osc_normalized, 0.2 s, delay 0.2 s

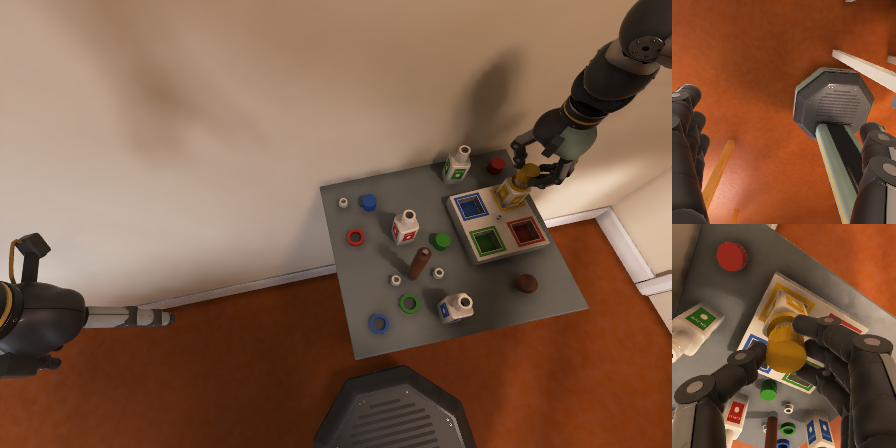R 572 -364 148, 0 1 -100, -82 -57 -1, 28, tips 0 -22 145, 23 16 146, 0 24 147, -23 16 146. L 411 380 277, 0 0 -100, 0 -100 0, 126, tips 0 76 145, 23 -74 147, 0 -74 147, -23 -74 147. Base. Camera 295 65 707, 41 -4 -91, -22 -97 -6

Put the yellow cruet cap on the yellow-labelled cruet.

[-0.004, -0.007, -0.004, 0.017, 0.010, -0.686, 0.79, 0.000, 0.000, 0.000, 0.000, 0.000, 0.000, 0.000, 0.000, 0.000, 0.000, 0.000, 0.000, 0.000, 0.000, 0.000, 0.000, 0.000, 0.000, -1.00, 0.000, 0.000, 0.000, 0.000, 0.000, 0.000, 0.000, 0.000, 0.000, 0.000, 0.000, 0.000, 0.000, 0.000, 0.000]
